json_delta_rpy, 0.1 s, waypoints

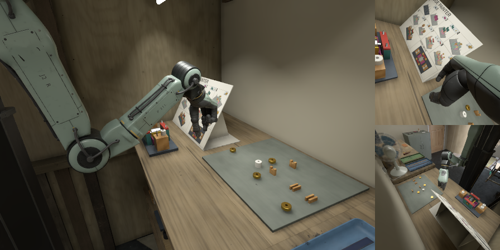R 486 255 954, -1 2 -100, 59 81 1, 22, tips 19 28 148, 20 85 150, 8 52 89, -13 49 80. Base. Camera 383 -501 1277, 6 93 -37, 99 -9 -7

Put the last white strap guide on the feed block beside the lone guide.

{"arm": {"position": {"x": 64.9, "y": -44.4, "z": -6.6}, "rotation": {"roll": -0.5, "pitch": -0.1, "yaw": -0.9}, "thumb": {"thumb_x": 0.1, "thumb_y": -1.1, "thumb_z": 0.6}, "index": {"index_x": -1.0, "index_y": 0.5, "index_z": 0.0}, "middle": {"middle_x": -0.4, "middle_y": -0.5, "middle_z": -0.2}, "ring": {"ring_x": 0.0, "ring_y": 0.0, "ring_z": 0.1}}, "base": {"forward": 0.0, "left": -0.1, "turn_left": 0.0}}
